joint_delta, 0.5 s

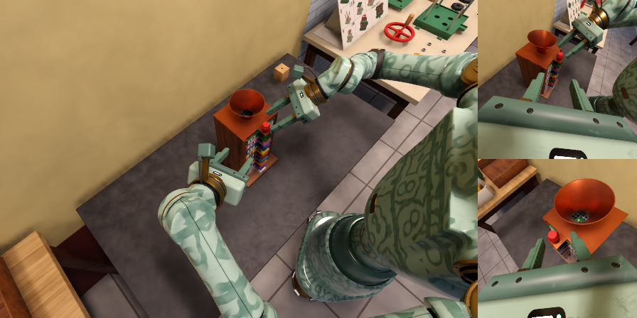R joints 54 37 -49 128 68 -95 66, 494 -84 318, 64 41 -65, 53 -85 -1, 50. L joints 66 35 -40 86 140 -97 -22, 524 105 388, -4 -87 -50, -100 5 0, 50. Torso joints 365. Base. Camera 407 351 895, 19 -43 -88, -92 -39 -1

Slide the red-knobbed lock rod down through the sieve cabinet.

R445646570571552578445500 B500500500
